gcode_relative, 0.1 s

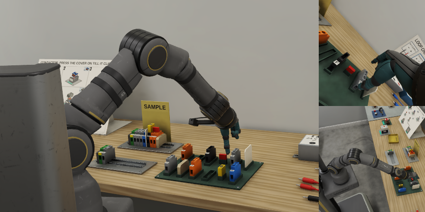R 583 -286 78, 27 -7 -96, 93 -25 27, 48, tips 13 -3 105, 12 78 107, 5 36 62. Base. Camera -842 -444 555, 94 25 -24, 24 -97 -7

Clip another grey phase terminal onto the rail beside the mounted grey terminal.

G91 G1 X0.0 Y-0.7 Z-1.0 A0.0 B0.0 C0.0 S47.8
